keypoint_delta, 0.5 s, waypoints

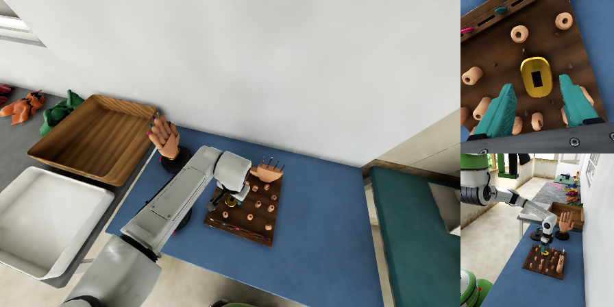R 10 569 160, 0 100 0, -84 0 55, 56. Base. Head 10 59. Camera 1440, 0 86 52, 100 0 0

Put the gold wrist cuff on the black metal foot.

R502543500497500500498499501 B500500500 E500500
